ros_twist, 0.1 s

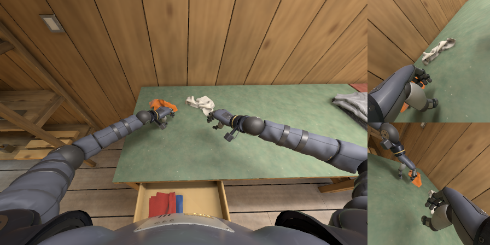R 523 -151 933, 27 21 -94, 76 56 34, 24, tips 15 27 124, 21 67 125, 4 66 125, -12 67 121, -27 69 109. L 633 92 841, 25 -18 -95, -77 56 -31, 44, tips 15 -15 125, 21 -74 126, 4 -75 125, -13 -75 122, -28 -77 110. Base. Head 0 52. Camera 125 0 1453, 62 0 -79, 0 -100 0

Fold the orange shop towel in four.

right_twist: {linear: {x: 0.000, y: 0.000, z: 0.000}, angular: {x: 0.00, y: 0.00, z: 0.00}}
right_gripper: {position: 0.024}
right_thumb: {thumb_x: 0.000, thumb_y: 0.000, thumb_z: 0.000}
right_index: {index_x: 0.000, index_y: 0.000, index_z: 0.000}
right_middle: {middle_x: 0.000, middle_y: 0.000, middle_z: 0.000}
right_ring: {ring_x: 0.000, ring_y: 0.000, ring_z: 0.000}
right_little: {little_x: 0.000, little_y: 0.000, little_z: 0.000}
left_twist: {linear: {x: 0.121, y: 0.000, z: 0.021}, angular: {x: 0.07, y: 0.09, z: 0.51}}
left_gripper: {position: 0.040}
left_thumb: {thumb_x: 0.008, thumb_y: -0.012, thumb_z: 0.001}
left_index: {index_x: 0.000, index_y: 0.000, index_z: 0.000}
left_middle: {middle_x: 0.000, middle_y: 0.000, middle_z: 0.000}
left_ring: {ring_x: 0.000, ring_y: 0.000, ring_z: 0.000}
left_little: {little_x: 0.000, little_y: 0.000, little_z: 0.000}
cmd_vel: {linear: {x: 0.000, y: 0.000}, angular: {z: 0.00}}
head: {pan: 0.00, tilt: 0.00}
